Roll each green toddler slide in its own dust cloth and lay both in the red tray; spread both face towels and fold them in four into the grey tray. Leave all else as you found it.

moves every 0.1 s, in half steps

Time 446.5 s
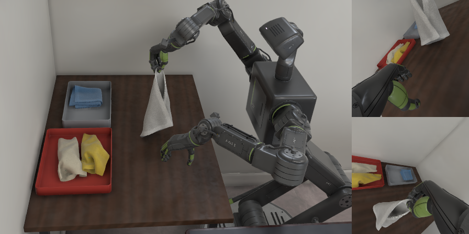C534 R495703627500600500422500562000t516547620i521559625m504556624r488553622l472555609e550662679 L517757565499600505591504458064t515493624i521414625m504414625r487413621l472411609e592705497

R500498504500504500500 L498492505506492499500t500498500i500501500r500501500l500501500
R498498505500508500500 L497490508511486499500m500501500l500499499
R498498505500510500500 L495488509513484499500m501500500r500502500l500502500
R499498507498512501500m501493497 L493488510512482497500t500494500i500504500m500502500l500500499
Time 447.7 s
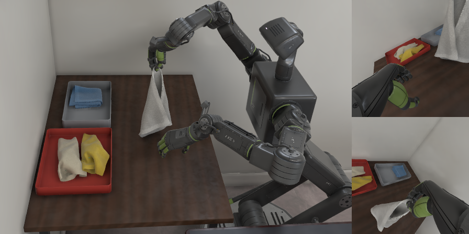C534 R493703629500600500438500578000t516547621i522558625m504556624r488553622l472555609e549663674 L512752572496595532600505496054t515488624i521419625m504418625r488419621l473418609e590705498

R497498508500512500500 L495490513513480499500t500498500m500503500r500502500
R498498505500512500500l500499500 L496492515513482499500t500494500i500504500
R498498505500510500500i498481492m500492497r500499500 L495492518513482499500t500499500i500501500m500503500r500502500l500502500e490488507
R499498507500510500500t503523487 L495492518513482499500t500496500i500502500m500501500e488490508
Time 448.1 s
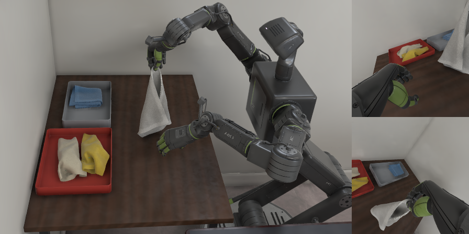C534 R492703630500600500444500583000t516548621i523559625m504556624r488553622l472555609e549664672 L511750575493591540600504509046t515483624i521422625m504421625r488420621l473419609e589703499

R497498508500510500500 L497492517513482499500t500501500i500500501r500502500l500502500
R497498508500510500500t503523487m501492496l501499500 L497494517512482497500t500501500i500501500m500501500
R499498507500512500500i496481492 L497494517513482499500t500501500m500500501r500502500l500501500
R499498507498514501500 L497494517512482501500m500502500
